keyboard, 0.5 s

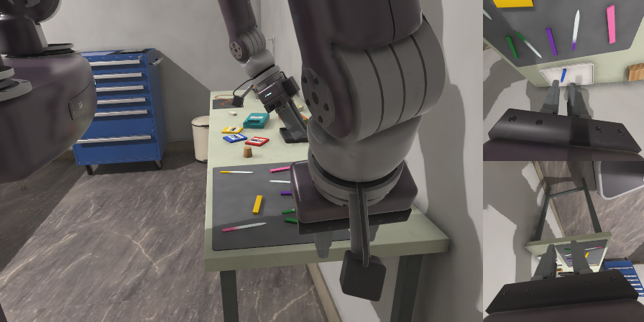R 97 230 323, 11 86 49, -99 12 1, 30. L 121 246 764, 50 84 -20, 37 0 93, 20. Base. Camera 385, -2 38 93, 100 5 0

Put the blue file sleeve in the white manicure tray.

L> a4 r3 w1
